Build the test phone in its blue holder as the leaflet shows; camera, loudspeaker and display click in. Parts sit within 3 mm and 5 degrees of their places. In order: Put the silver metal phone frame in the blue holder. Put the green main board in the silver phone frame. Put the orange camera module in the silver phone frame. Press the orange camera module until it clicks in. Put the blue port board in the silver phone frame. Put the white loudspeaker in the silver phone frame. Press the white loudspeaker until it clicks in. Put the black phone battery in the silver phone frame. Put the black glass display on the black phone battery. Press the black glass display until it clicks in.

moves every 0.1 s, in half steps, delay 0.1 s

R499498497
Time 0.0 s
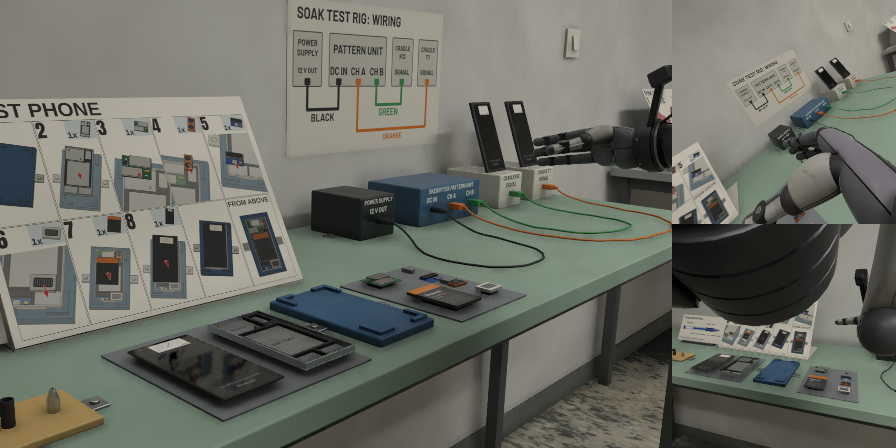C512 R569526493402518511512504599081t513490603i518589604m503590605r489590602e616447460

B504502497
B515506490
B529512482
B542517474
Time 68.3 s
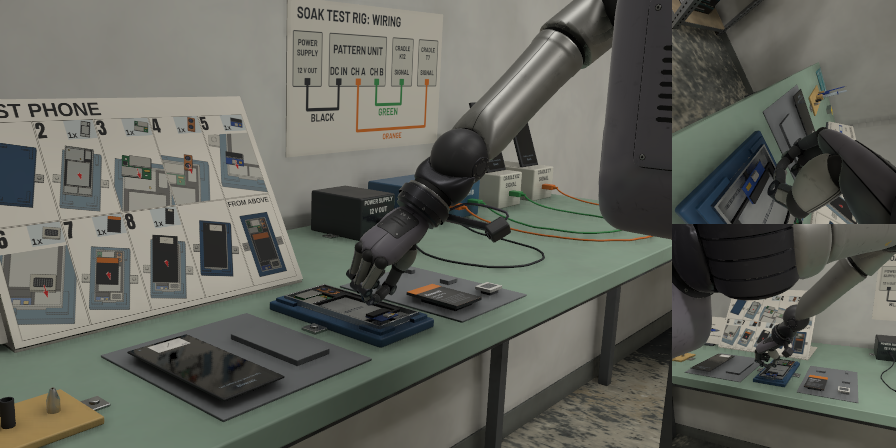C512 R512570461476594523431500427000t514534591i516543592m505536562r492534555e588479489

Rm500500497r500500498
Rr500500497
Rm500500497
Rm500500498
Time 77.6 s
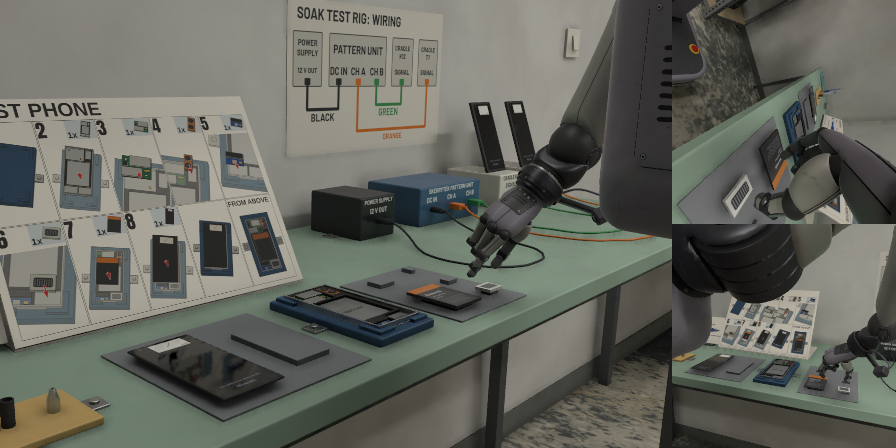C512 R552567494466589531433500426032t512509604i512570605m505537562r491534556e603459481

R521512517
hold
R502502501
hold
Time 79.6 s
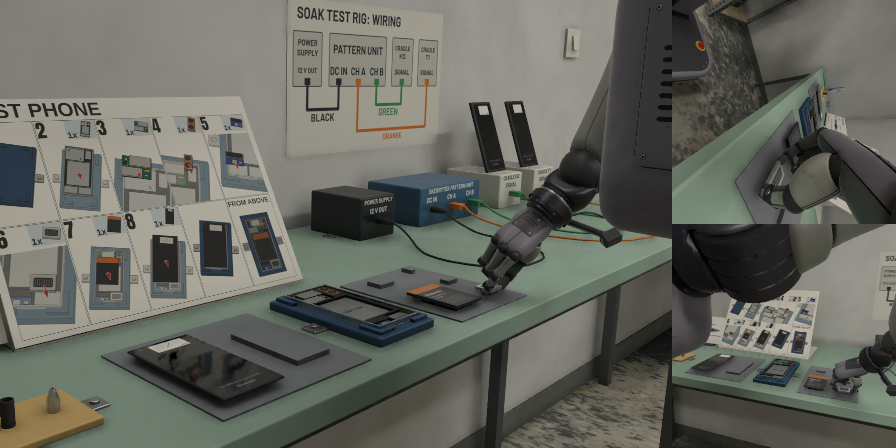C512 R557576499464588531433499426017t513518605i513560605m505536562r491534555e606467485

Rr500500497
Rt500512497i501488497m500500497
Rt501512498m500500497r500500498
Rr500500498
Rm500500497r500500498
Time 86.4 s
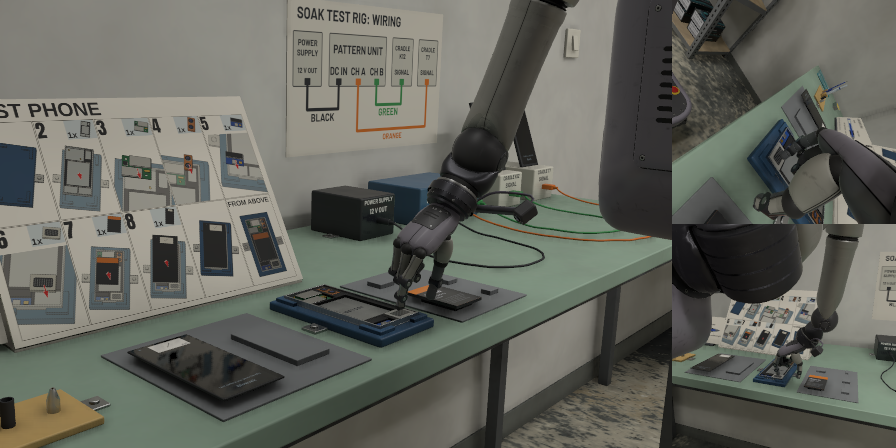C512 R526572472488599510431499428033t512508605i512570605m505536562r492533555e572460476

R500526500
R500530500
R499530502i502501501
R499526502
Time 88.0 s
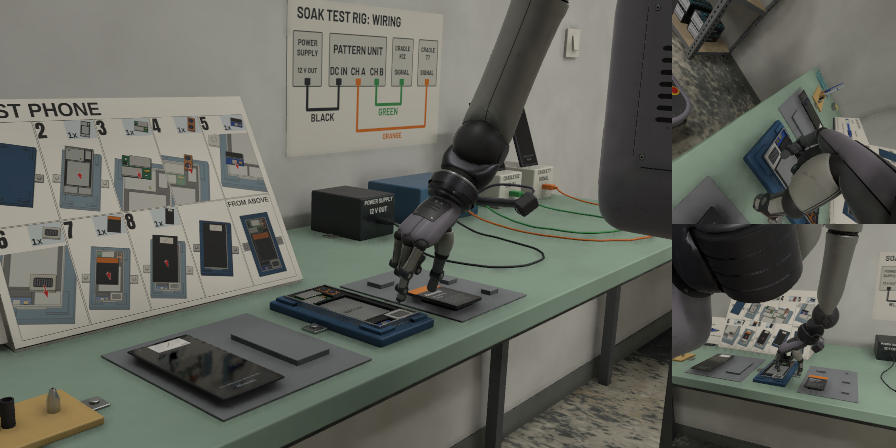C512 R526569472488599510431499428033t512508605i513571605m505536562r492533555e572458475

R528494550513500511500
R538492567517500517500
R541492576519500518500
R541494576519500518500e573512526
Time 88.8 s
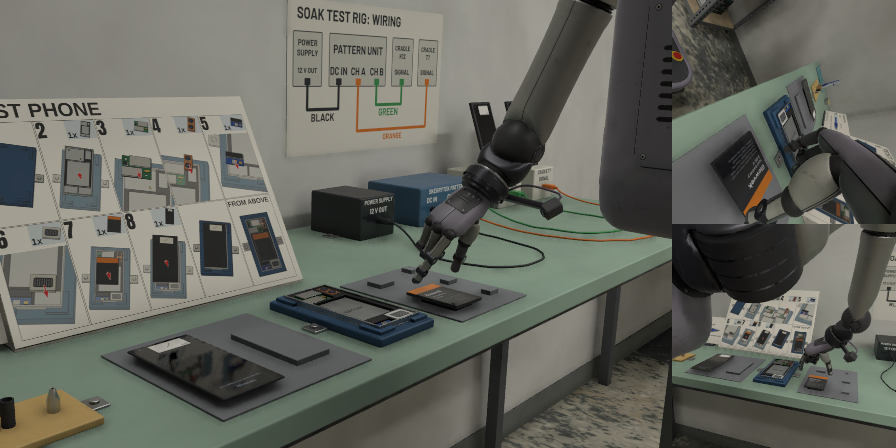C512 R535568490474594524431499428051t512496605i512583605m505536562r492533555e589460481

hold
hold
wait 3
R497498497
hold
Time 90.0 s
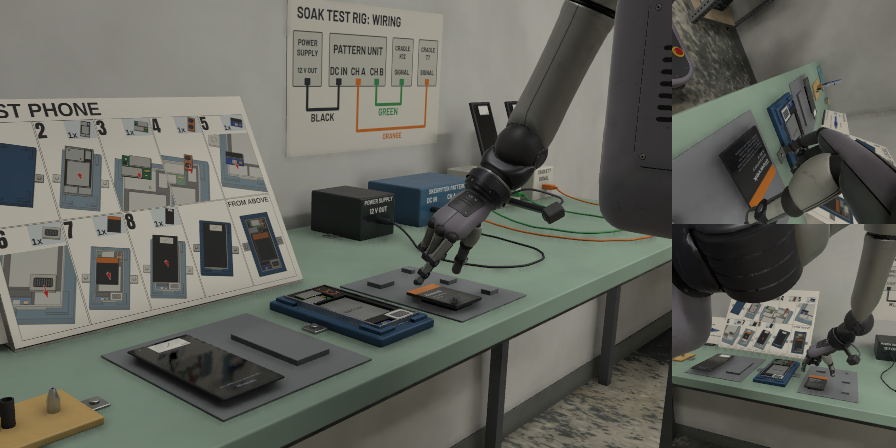C512 R536569491472593525431499428051t512496605i513583605m505536562r492533555e589461482

R497534501t500504500
R500534500t500504500i500496500
Rt500501500i500501500
R501510498i500501500
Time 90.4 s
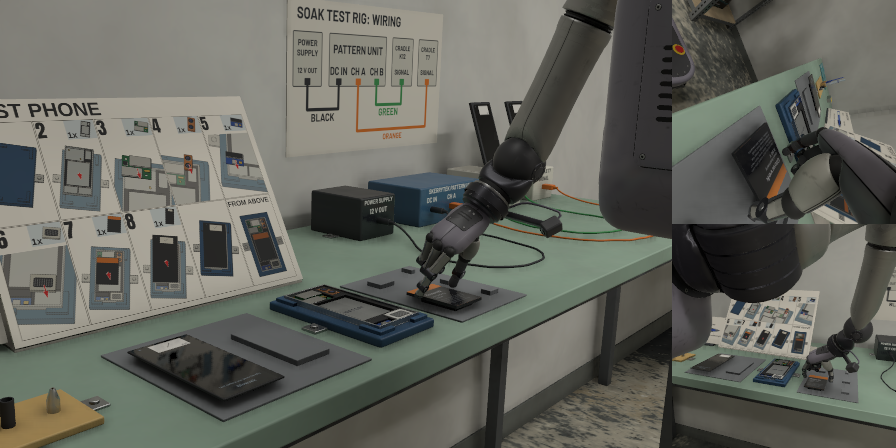C512 R536575492473593525431499428043t512501605i513576605m505536562r492533555e589465484

hold
R499500497t500503500i500496500
Rt500508500i500495500
Rt500505500i500495500
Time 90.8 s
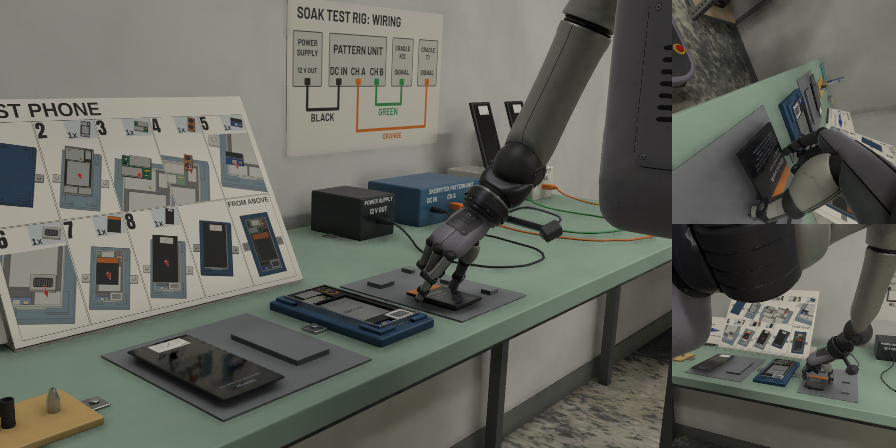C512 R536575492472593525430499428042t512502605i513576605m505536562r492533555e589467485

Ri500495500
hold
Rt501509500i501489500m500500498r500501499
Rt501518499i501482499m500500497r500500497
Rt501521498i501481498
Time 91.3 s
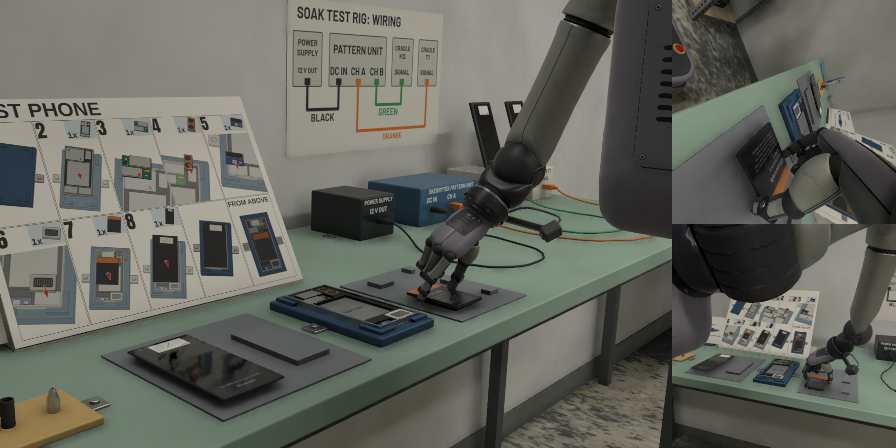C512 R535575492472593525430499428037t512505605i513572605m505536562r492534555e589467485

Rt501522497i501480497m500500497r500500498
Ri502480497m500500497r500500498
Rr500500498
Rt501521498m500500497r500500498
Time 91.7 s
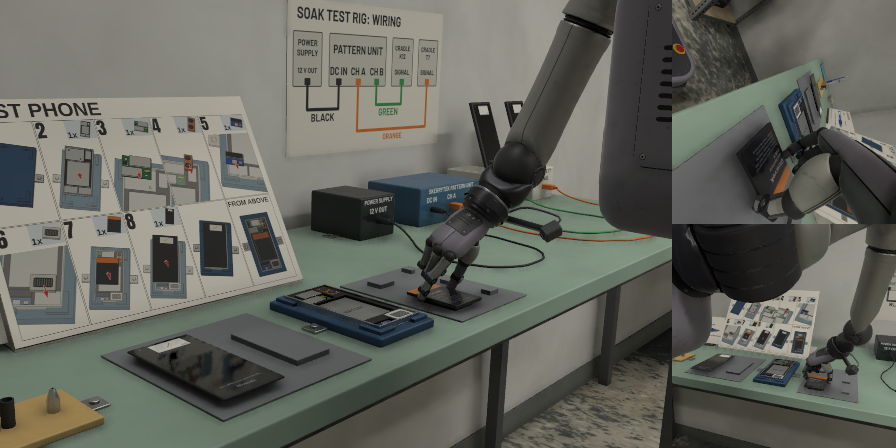C512 R535575492472593525430499428035t513506605i512571605m505536558r492534552e589467485

hold
Rm500500498r500501498
hold
R499490497m500501498r500501498
R499476497
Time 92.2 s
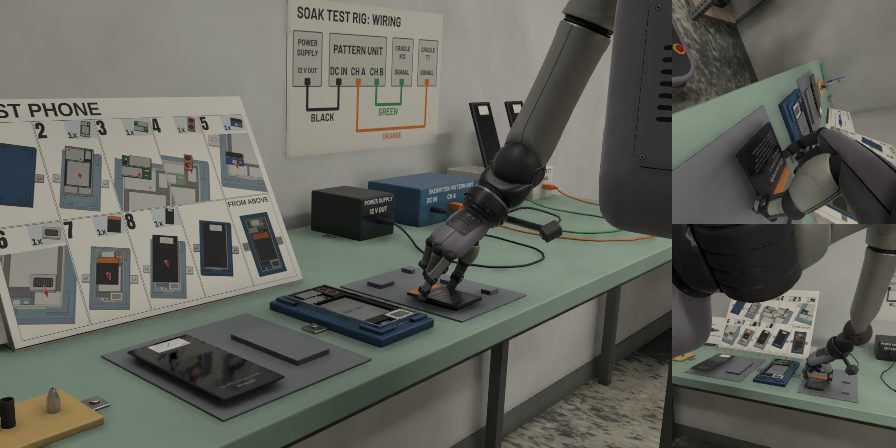C512 R535575492472593525430499428035t512506605i513571605m505536555r491534549e589467485

R488460491502500501500
R471450482
R444454467503498503500r500501499
R419468454505498504500e483492493
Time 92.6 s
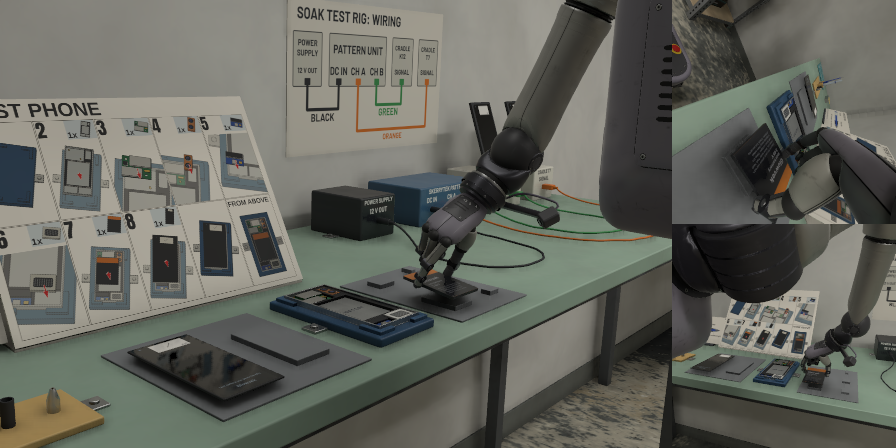C512 R533569490472592526430499428036t512506605i513571605m505537553r491535548e589462483

R403484445504498506500e481514504
R395492438504498506500e479530511
R399496439504498506500
R408498445504498506500
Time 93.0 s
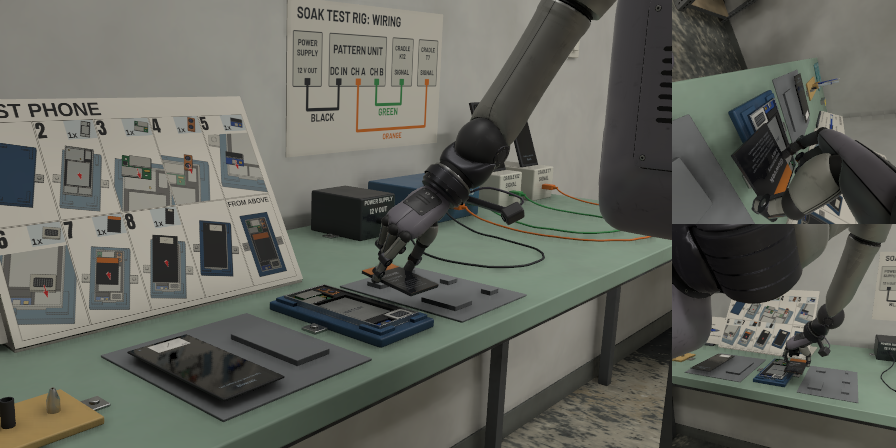C512 R517567482469591528431499427036t512506605i513571605m505537553r491536547e585463482

R425504456504498506500
R448510469
R471512482
R487508490
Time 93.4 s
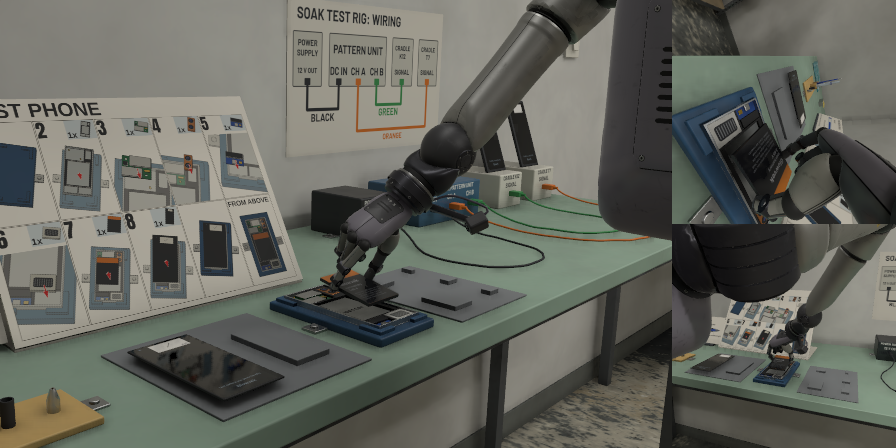C512 R505568475467590529432499427036t512506605i513571605m505537553r491536547e583471485

hold
hold
hold
hold
R499504497
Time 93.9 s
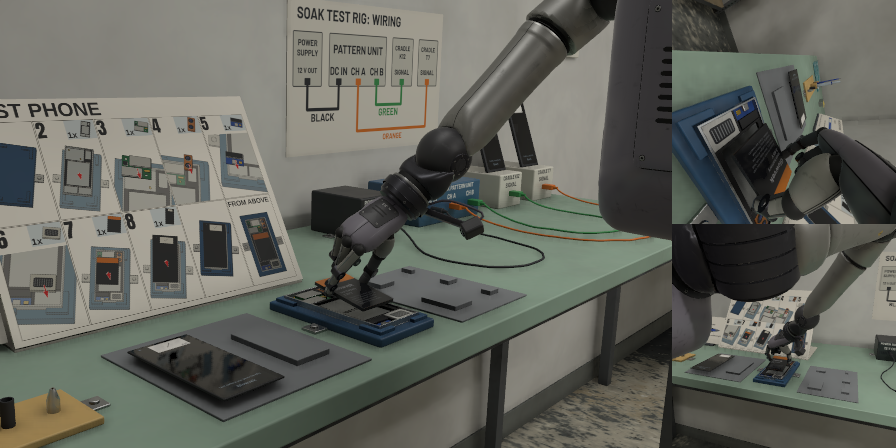C512 R504569474466589529432498427036t512506605i513571605m505537553r491536547e583474487

R499510497
R499514497
R500516496
R501510496
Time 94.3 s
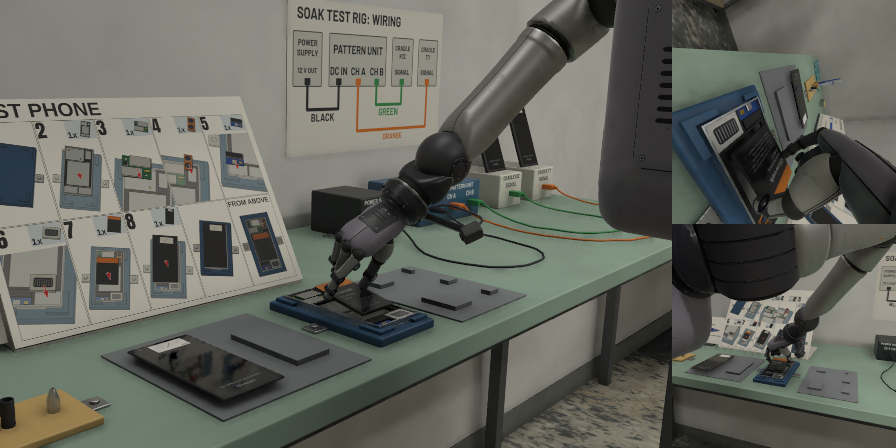C512 R504570474466589529432498426036t512506605i513571605m505537553r491536547e584477487

R502506494
hold
R501500496
R501500496
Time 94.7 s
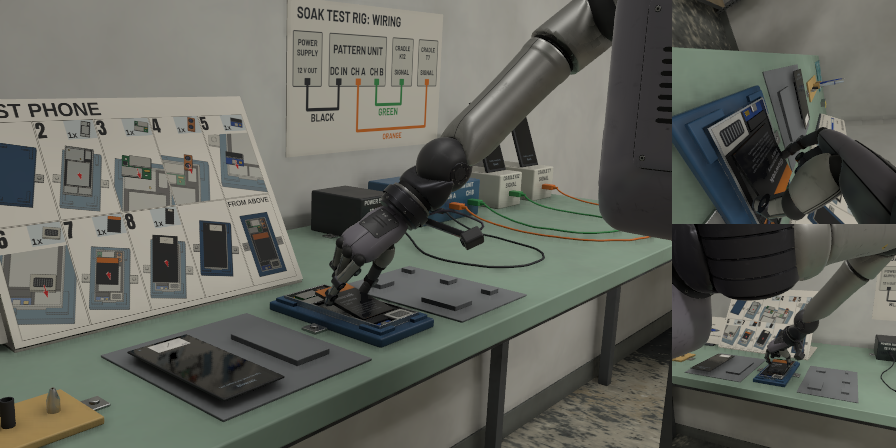C512 R504572474466589529432498427036t512506605i513571605m505537553r491536547e586480489

hold
hold
hold
hold
hold
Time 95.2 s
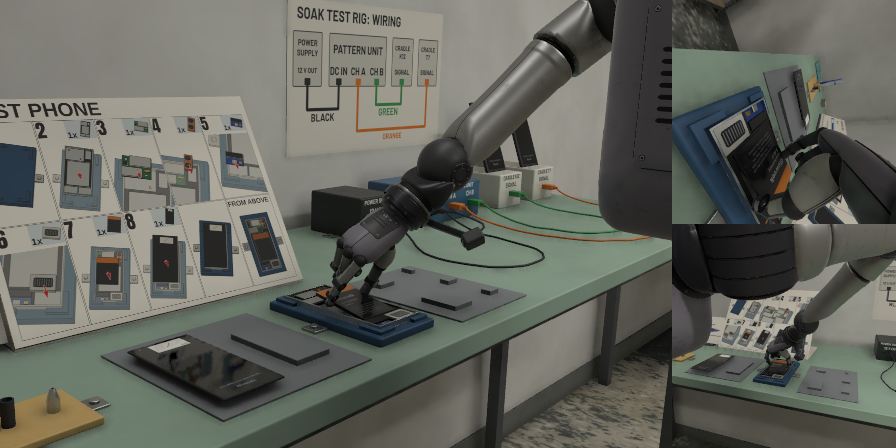C512 R505572473466589529432498426036t512506605i513571605m505537553r491536547e587481489

Rt501511500i501490500
Rt500499500i500499500
Rt500499500i500502500
Rt500498500i500503500
Rt500497500i500504500
Rt500497500
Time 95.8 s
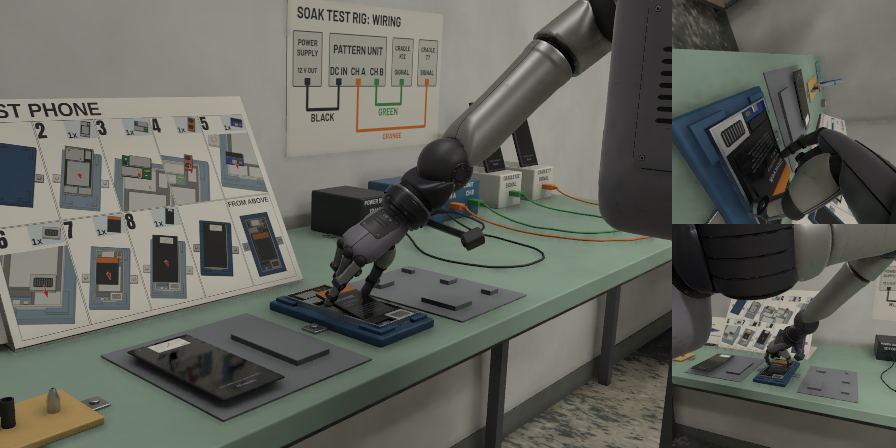C512 R505572473466589529432498427039t512504605i513573605m505537553r491536547e587481489

Rt500498500i500503500m500499504r500499503
Rm500499506r500499504
R499494497m500499506r500499504
R499488497m500500505r500499505
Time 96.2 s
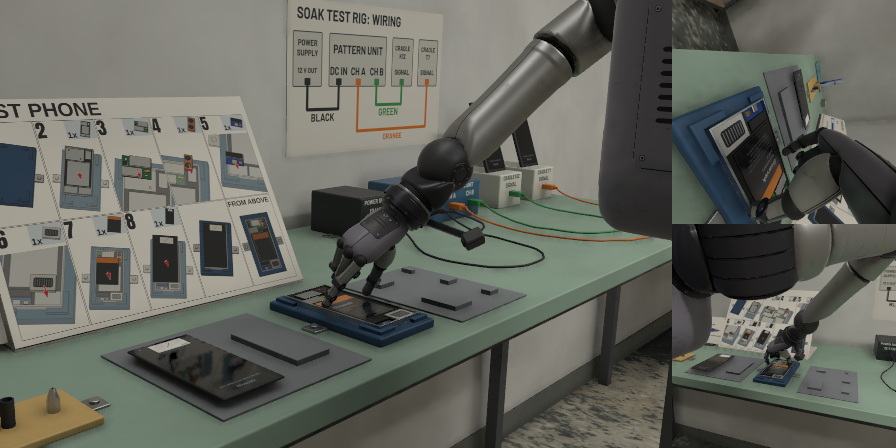C512 R505572473466589529432498427043t512501605i513577605m505536557r492535550e587481489

R499482497m500500504r500499504
R501480498r500499504
R501482498
hold
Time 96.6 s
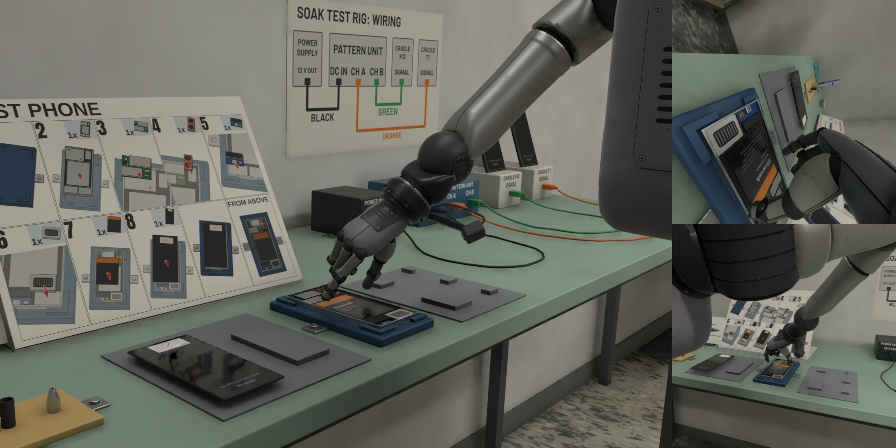C512 R505569473466589529432498426043t512501605i513577605m505536562r492534555e586478488

hold
R499498497
hold
hold
R488500482499500497500t500491499i500509499
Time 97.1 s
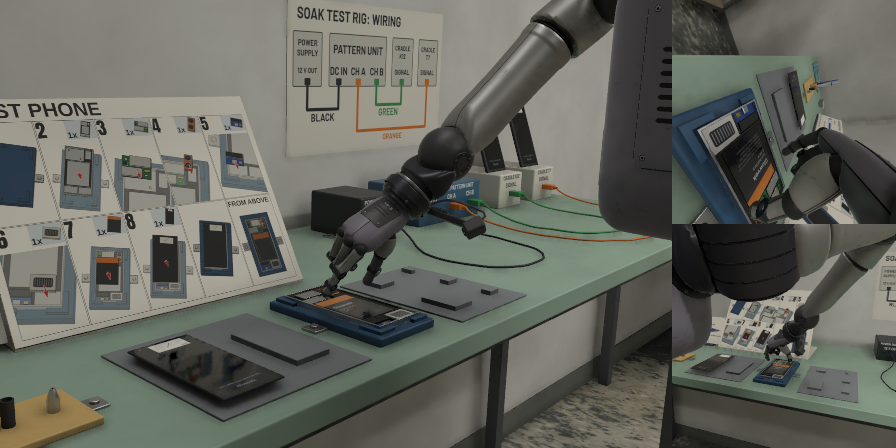C512 R505568473466589529432498427043t512501605i513577605m505536562r492534555e585475487

R474500466t500488498i500512498
R455498444
R441496430t500495499
R428494414500502500500
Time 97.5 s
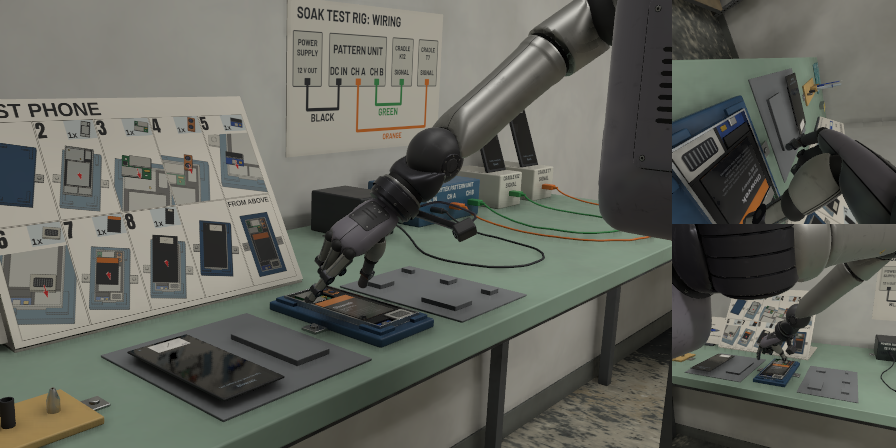C512 R501569469467590528432499426058t512491603i513588604m505536562r492534555e586482489

R419494404498502499500
R414496396499502497500
R413496393
R414496391
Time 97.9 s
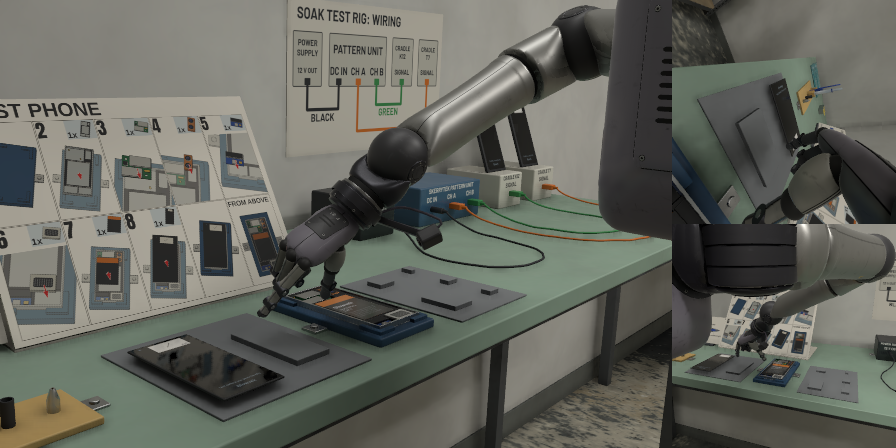C512 R487568452469591528432499427060t512490603i513589604m505536562r492534555e576493488

R415496392498500499500
R420496398e406528444
R429498408498500499500e417526444
R446506430
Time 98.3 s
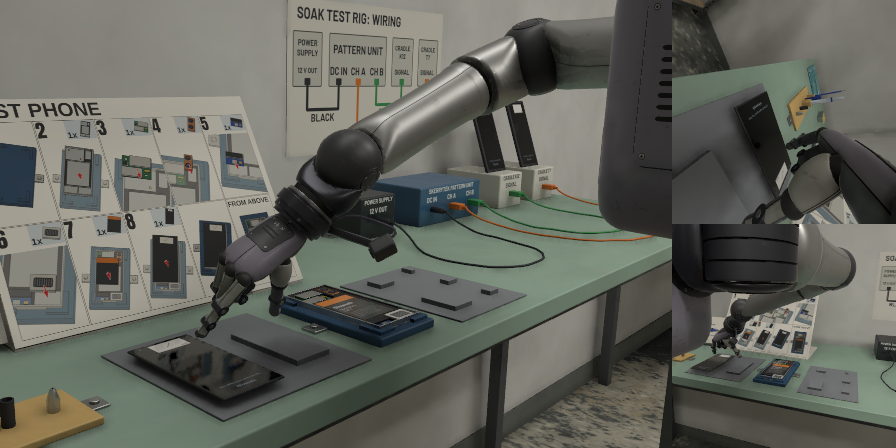C512 R475568437470591528432500427060t512490603i513589604m505536562r492534555e560497480

R465512452
R480510473500500500500
hold
hold
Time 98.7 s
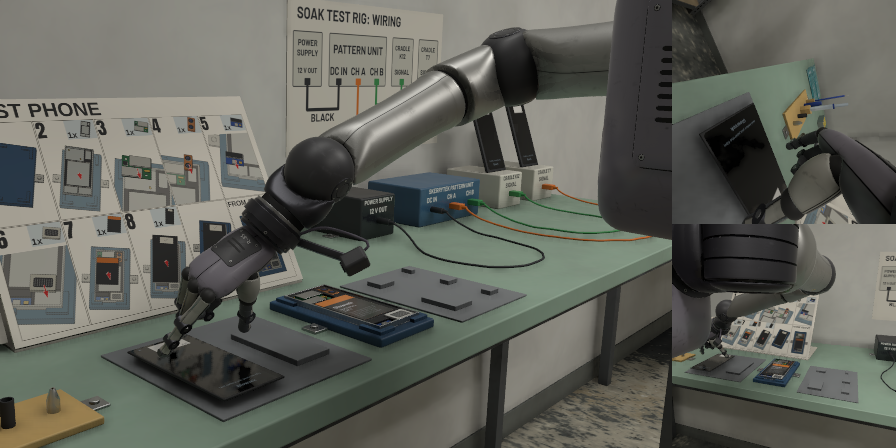C512 R468569427470591527432500427060t512490603i513589604m505536562r492534555e551501474

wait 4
R502498501
hold
hold
R503500499
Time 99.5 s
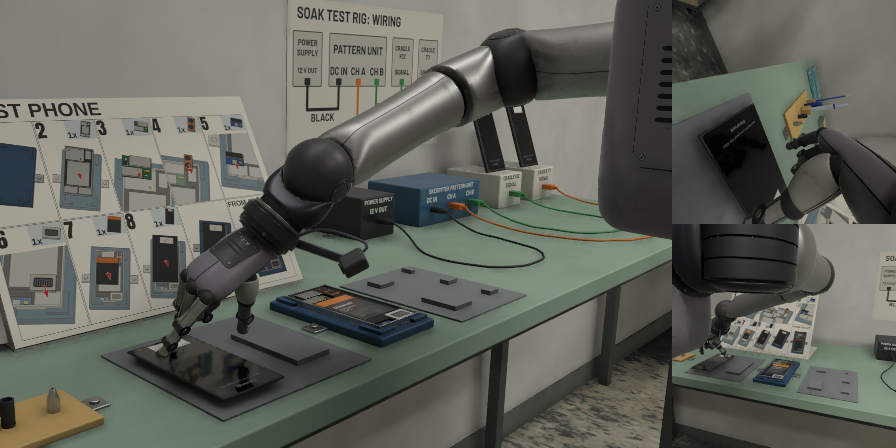C512 R468570427470591527432500427060t512490603i513589604m505536562r492534555e551501474

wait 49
R500500500
R498512499
R498526499498498499500
R498534499
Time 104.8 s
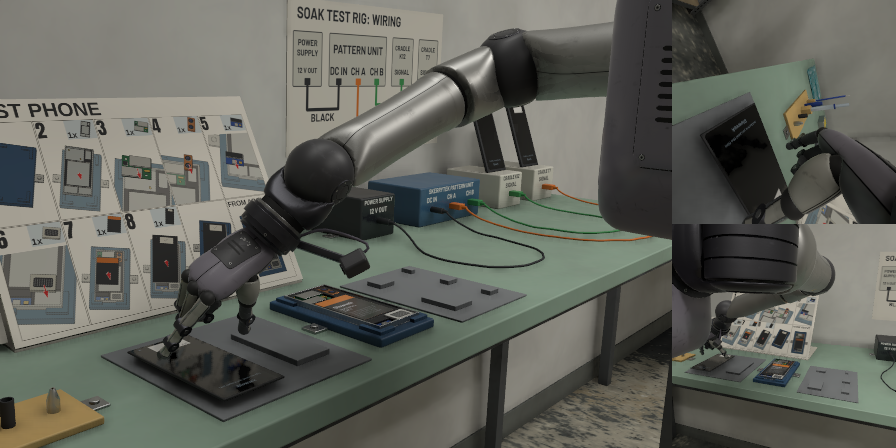C512 R468570427470591527432500427060t512490603i513589604m505536562r492534555e551501474

R498532499
R500522500
hold
hold
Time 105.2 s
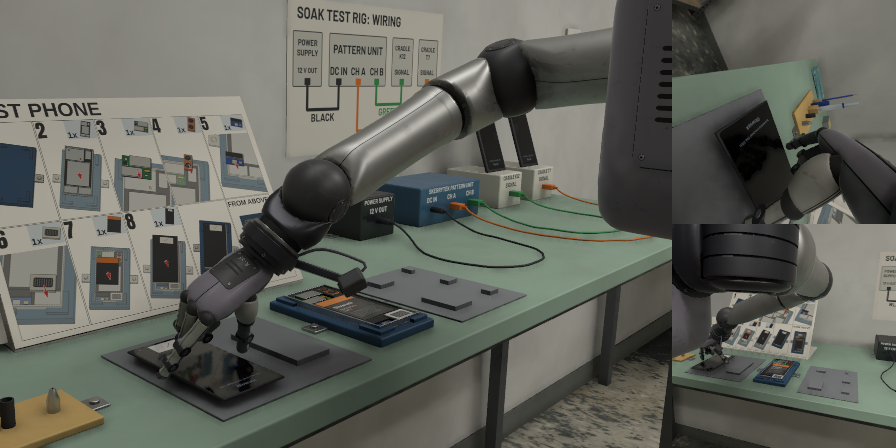C512 R467575427470592526432499426060t512490603i513589604m505536562r492534555e551504473

R501500498t500509502i500491502
Rt500510502i500489502
Rt500509501
Rt500501500i500496500
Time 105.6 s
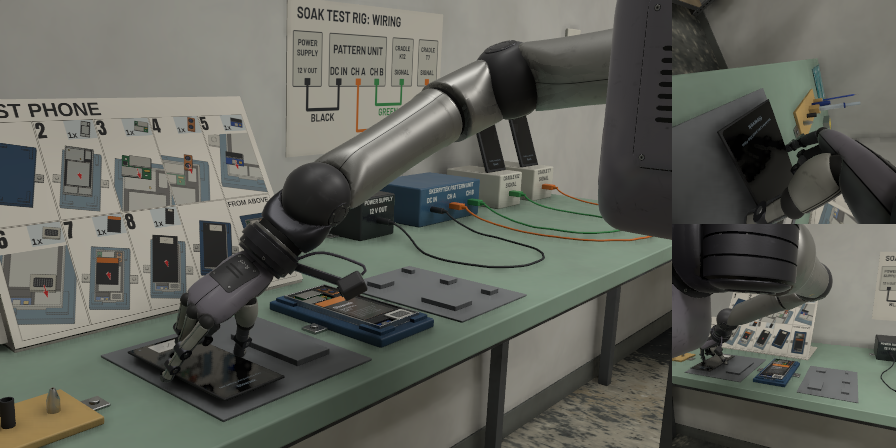C512 R467576427470592526432499426051t512495604i513582605m505536562r492534555e551504473

Rt500504501i500495501
Rt500508502i500492502m500500497r500500498
hold
Rt500510501i500492501r500500497
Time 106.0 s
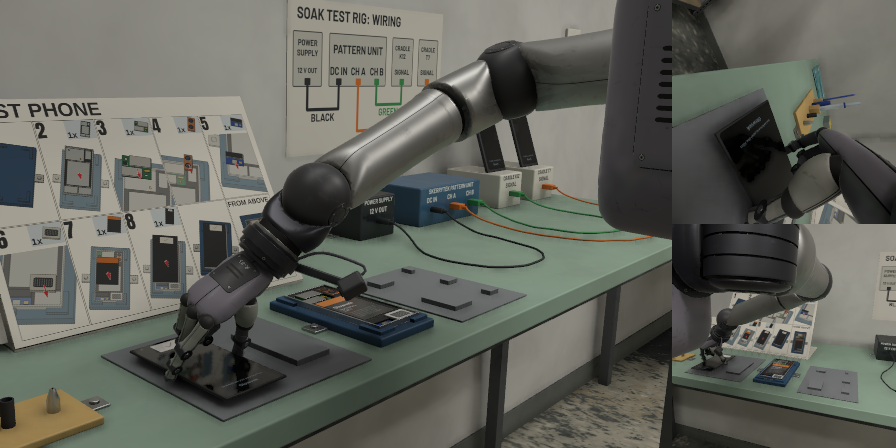C512 R467576427470592526432499426050t512496605i513581606m505536561r492534555e551505473

Rm500500497
Rt501509501r500500498
Rm500500497r500500498
hold
Rt500508501m500500498r500500498
R501488498
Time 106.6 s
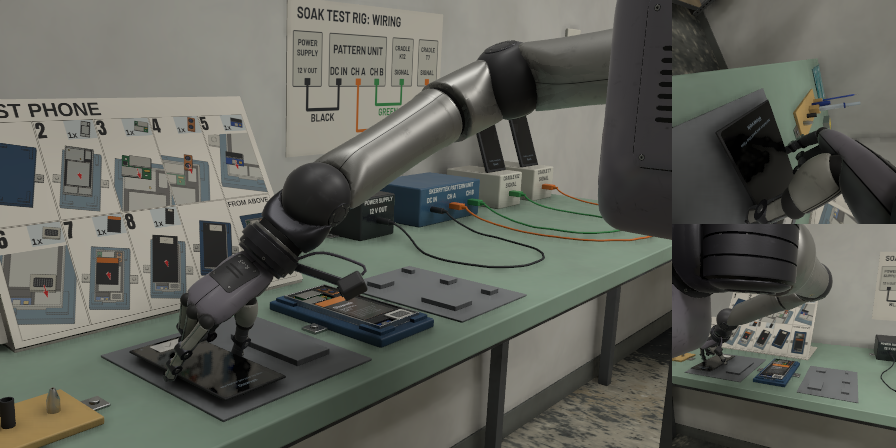C512 R467576427470592526432499426049t513497605i512581605m505536556r492534551e551505473

R502470501
R516460519m500501499r500501499
R539464548
R565476575e574468557
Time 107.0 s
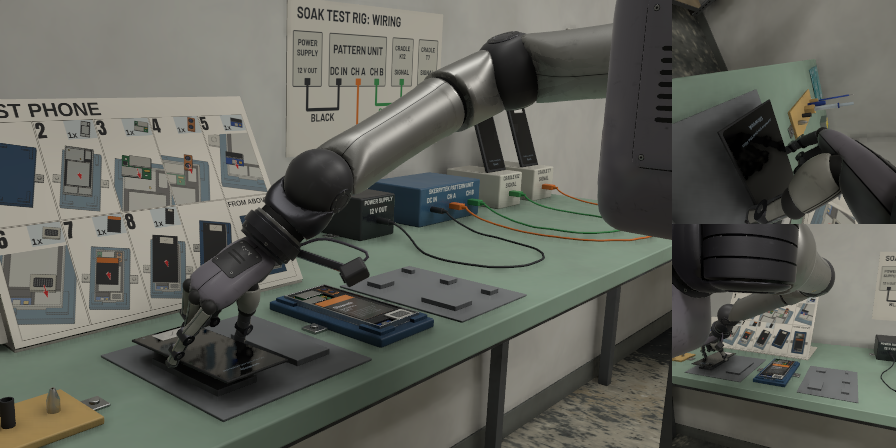C512 R469572429470592526432499426050t513496604i512581605m505537555r492534549e551502474

R583486595e592474562
R590492606r500501499
R593494607
R593496609
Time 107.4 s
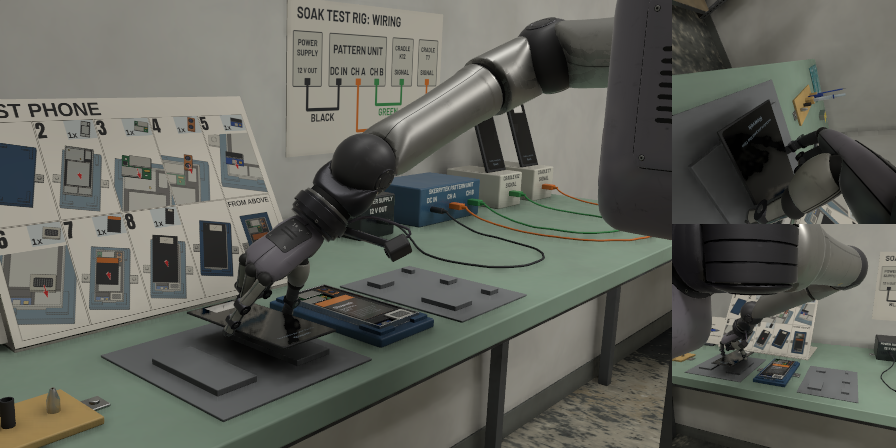C512 R482569444470592526432499426050t513496604i512581605m505537555r492535549e565497483

R593496607
R590498604499500497500e585442518
R586498598e583458513
R571502583
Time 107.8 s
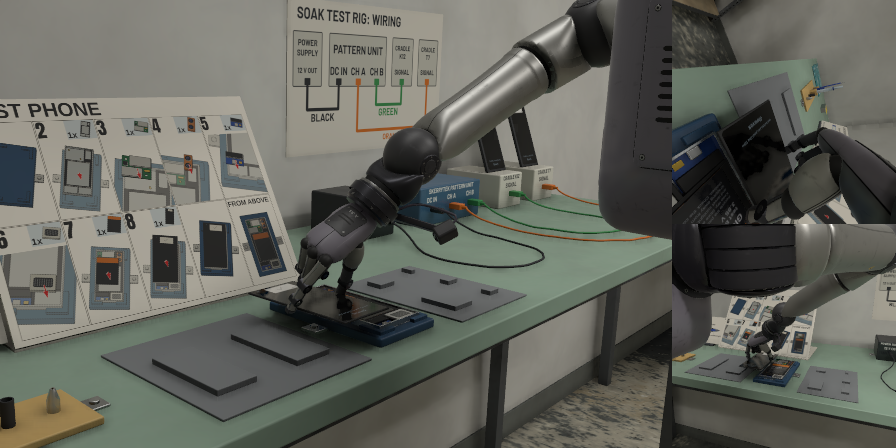C512 R497569463470592526433499426050t513496604i512581605m505537555r492535548e581489489

R551512561
R531514536
R515512517
hold
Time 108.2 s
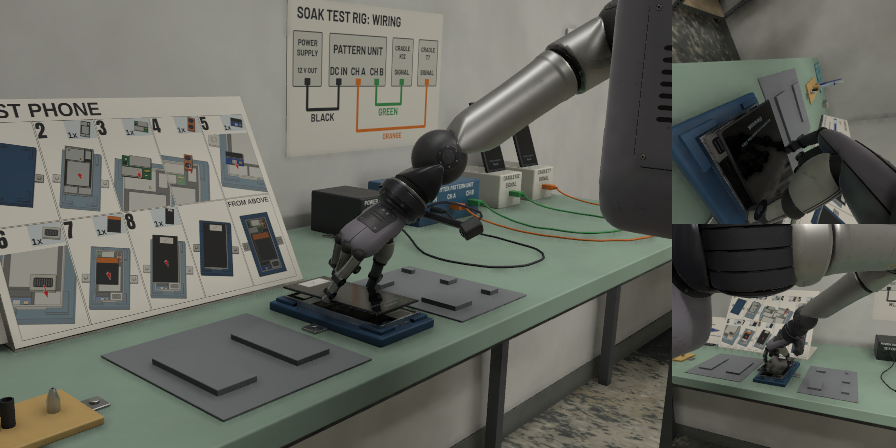C512 R505570472471592526432499427050t513496604i512581605m505537555r492535548e592488491

hold
Rt499509501
hold
hold
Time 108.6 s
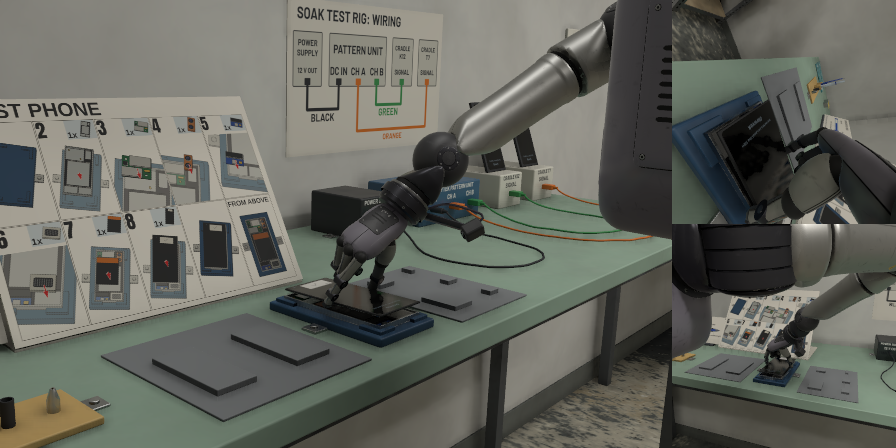C512 R506571473471592526432499426050t512497604i512581605m505537555r492535548e593489491

R499502497502498501500
R497504497
R497508497504498501500
R498508495503498503500
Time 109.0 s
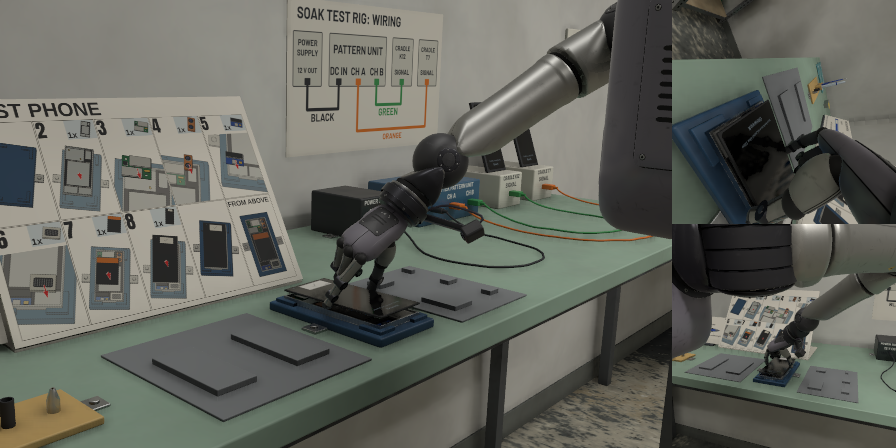C512 R505572473470592526433500426050t512497604i512581605m505537555r492535548e593489491

R500506496
R499506497
hold
hold
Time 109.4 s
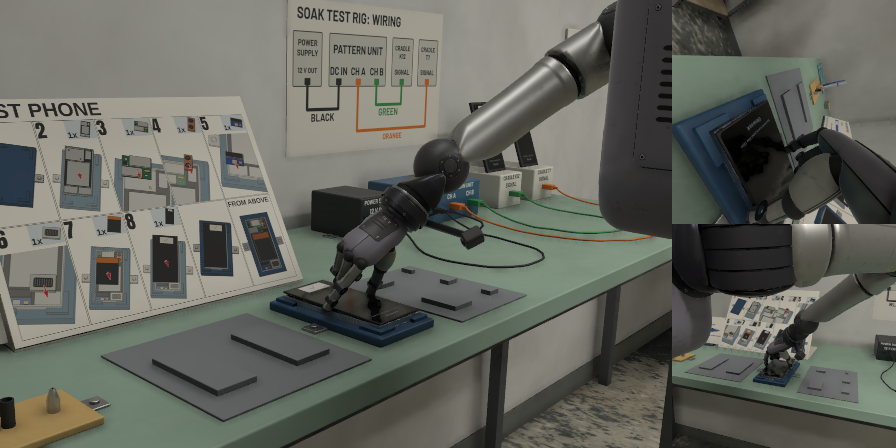C512 R505573473469591527433499425050t512497604i512581605m505537555r492535548e592490491

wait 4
R499500497
hold
hold
Rt500506501i500494501
Rt500502500i500498500
Rt500499500i500501500
Rt500498500i500502500
Rt500497500i500503500
Rt500497500i500503500
Ri500503500m500500501r500500501
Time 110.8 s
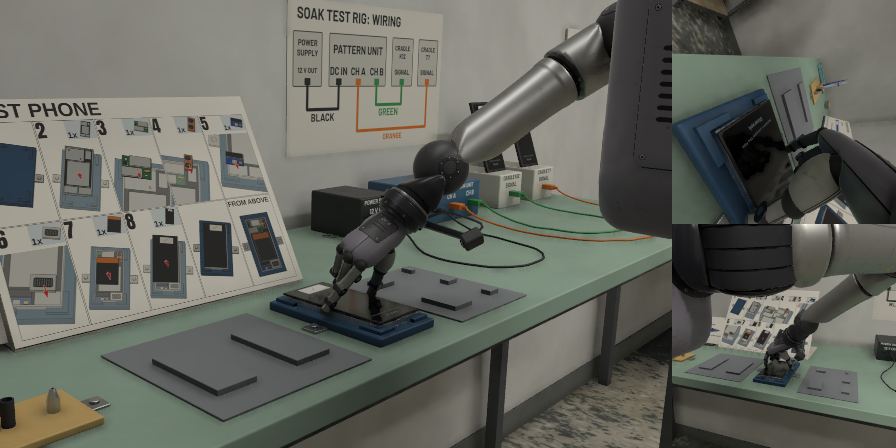C512 R505573473469591527433499425053t512494604i512583605m505537555r492535548e592490491

Rt501499500m500499504r500499504
R499498497t501500500m500499506r500499505
R499490497m500500505r500499505
R499484497m500500504r500499504
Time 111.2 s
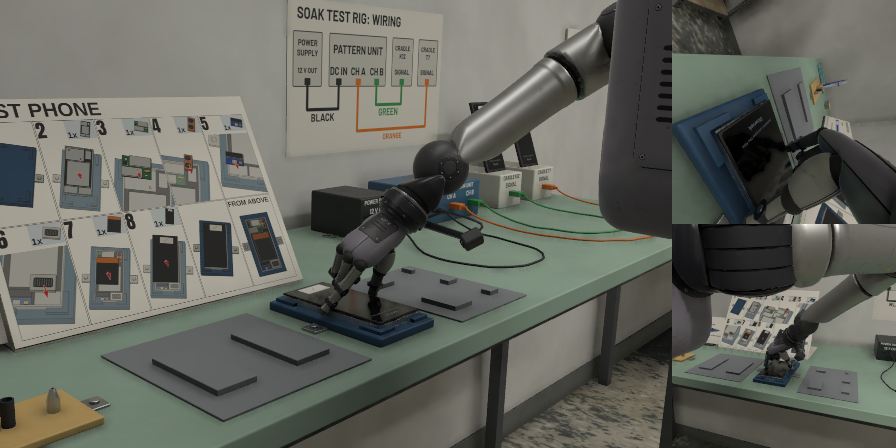C512 R505574473469591527433499425056t512492604i512585605m505536558r492535551e592490491

R499480497
R499480497
R499484497
hold
